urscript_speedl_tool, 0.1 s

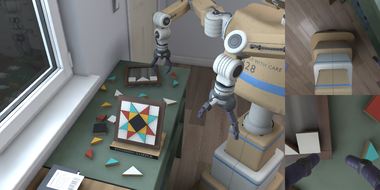R 85 826 1315, -1 100 1, 100 1 -7, 36, tips 0 -27 146, 0 26 146. L 243 656 688, 0 100 0, -66 0 75, 126, tips 0 75 146, 0 -74 147. Base. Camera 1730, -2 60 80, 100 3 0

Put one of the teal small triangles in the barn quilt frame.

speedl(in_tool([-0.034, 0.250, 0.038, -0.04, -0.07, 0.50]), a=5) # right
rq_move(182) # right
set_thumb([0.000, 0.000, 0.000]) # right
set_index([0.000, 0.000, 0.000]) # right
speedl(in_tool([0.000, 0.000, 0.000, 0.00, 0.00, 0.00]), a=5) # left
rq_move(0) # left
set_thumb([0.000, 0.000, 0.000]) # left
set_index([0.000, 0.000, 0.000]) # left
set_base([0.000, 0.000, 0.00])
